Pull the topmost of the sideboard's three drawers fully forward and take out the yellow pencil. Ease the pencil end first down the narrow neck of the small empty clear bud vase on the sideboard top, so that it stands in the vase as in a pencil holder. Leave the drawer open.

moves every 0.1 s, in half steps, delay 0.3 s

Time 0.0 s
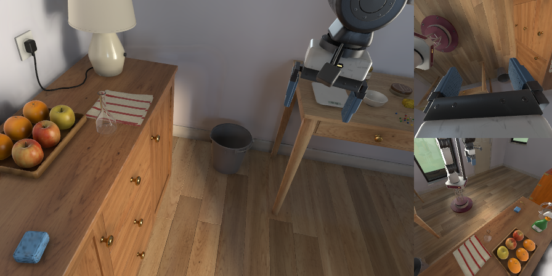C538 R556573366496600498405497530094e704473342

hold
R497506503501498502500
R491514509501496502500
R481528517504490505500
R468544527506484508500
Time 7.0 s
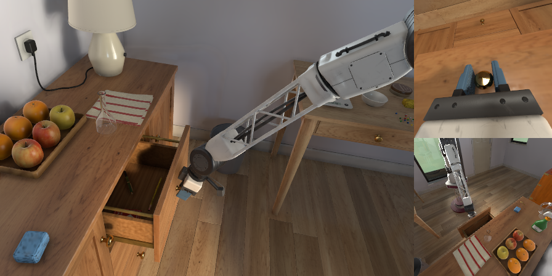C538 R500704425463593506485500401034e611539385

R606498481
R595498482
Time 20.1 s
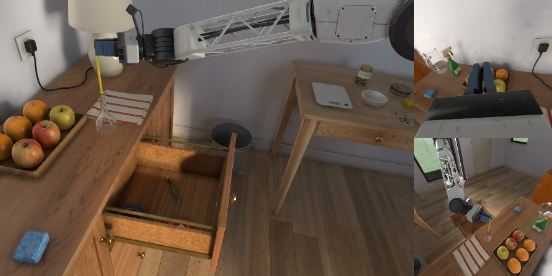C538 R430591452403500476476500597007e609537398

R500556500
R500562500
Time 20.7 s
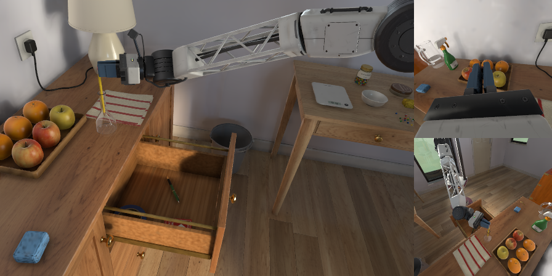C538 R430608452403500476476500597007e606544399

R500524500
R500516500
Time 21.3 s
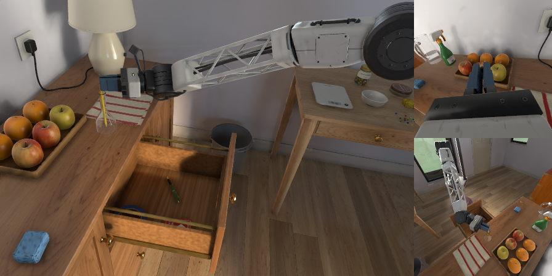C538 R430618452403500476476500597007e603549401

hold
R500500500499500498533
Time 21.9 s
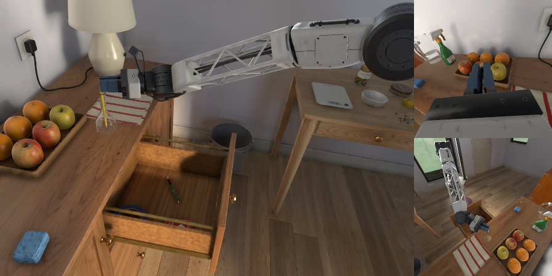C538 R430619452403500476476500597007e603549401

hold
hold
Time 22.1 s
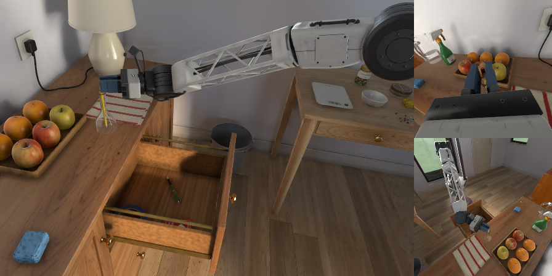C538 R430619452403500476476500597021e603549401

hold
R504498500500500500540
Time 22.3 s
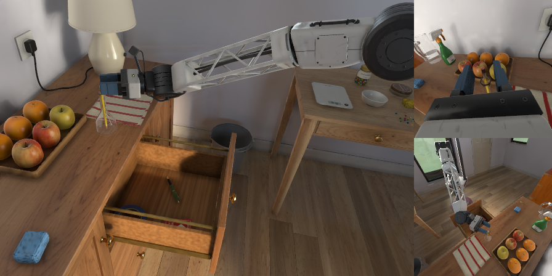C538 R430619452403500476476500597040e603549401

R514496502500500500540
R532490508500500500540
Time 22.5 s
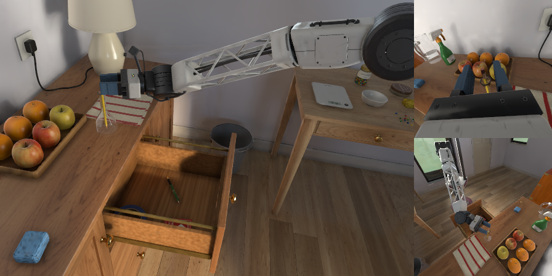C538 R430619452403500476476500597040e603549401

R551480512500500500540
R568466511500500500540
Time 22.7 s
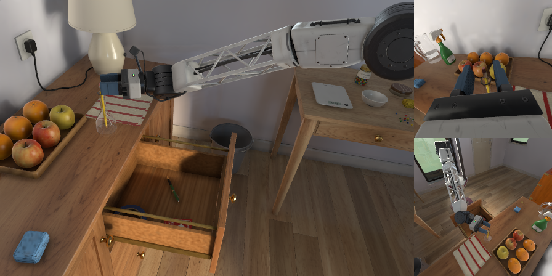C538 R430619452403500476476500597040e603549401

R581456510
R582452507
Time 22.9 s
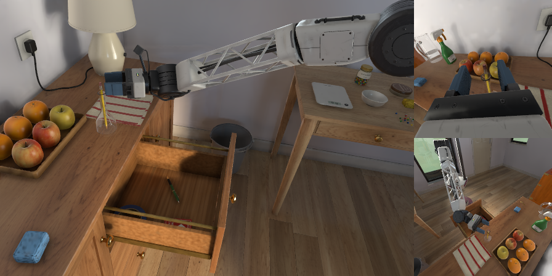C538 R434617453403500476476500597061e605547401

R572454505
R554466502
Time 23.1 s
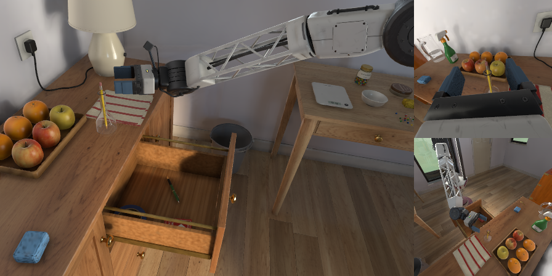C538 R442614454403500476476500597090e610541401

R536476502
R520488500
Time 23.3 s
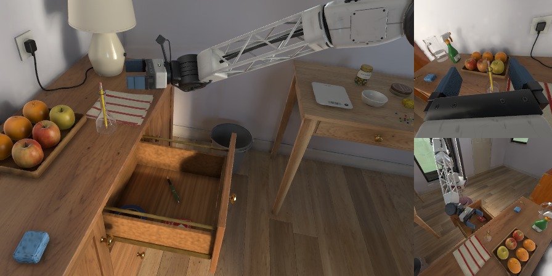C538 R451608455403500476476500597094e617534400

hold
hold
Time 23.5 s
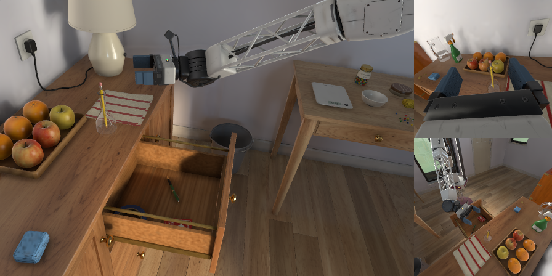C538 R456605455403500476476500597094e622529399

R500500500
hold
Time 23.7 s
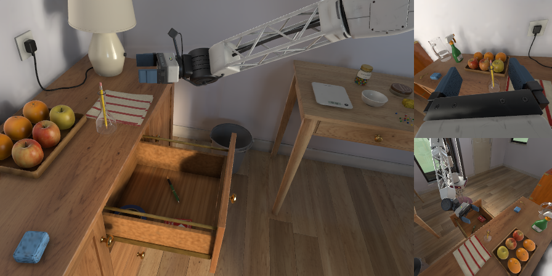C538 R458604455403500476476500597094e624527398

hold
hold
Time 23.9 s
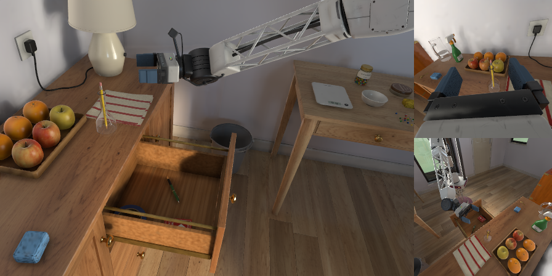C538 R458604455403500476476500597094e624527398

hold
hold
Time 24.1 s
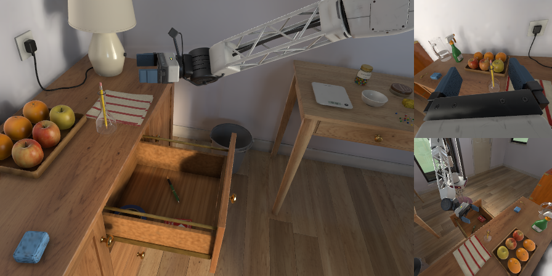C538 R458604455403500476476500597094e624527398

hold
hold
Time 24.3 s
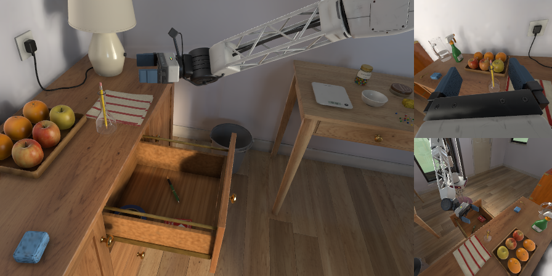C538 R458604455403500476476500597094e624527398

hold
